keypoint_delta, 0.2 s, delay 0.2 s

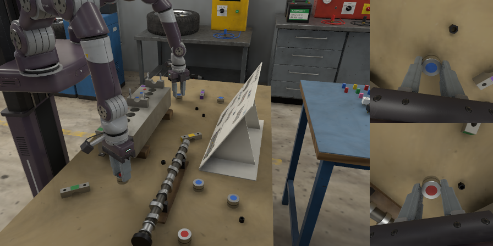R -193 567 693, 0 100 0, -74 1 67, 34. L -32 586 1339, -1 100 0, 88 1 48, 33. Base. Camera 627, 0 49 87, 100 0 0

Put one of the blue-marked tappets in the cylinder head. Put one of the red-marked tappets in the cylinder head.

R533430554477499524523499476 L554468460474501479529501517 B500500500
